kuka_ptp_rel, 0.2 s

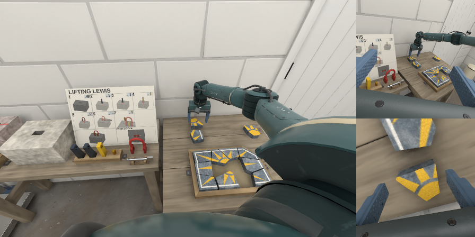R joints 65 44 -78 44 -98 74 -147, 550 -455 824, -1 1 -100, 55 83 0, 87. L joints 11 38 38 125 -60 87 -26, 343 265 1223, 36 -93 -9, -93 -37 3, 110. Torso joints 440. Base. Head -32 42. Camera 100 -44 1375, 63 -39 -67, -53 -85 0

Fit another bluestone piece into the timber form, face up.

R: PTP_REL {A1 -1.01, A2 -1.43, A3 0.09, A4 -2.68, A5 0.41, A6 -0.96, A7 -0.86}
L: PTP_REL {A1 -0.05, A2 -0.02, A3 0.12, A4 0.07, A5 0.06, A6 0.03, A7 0.03}
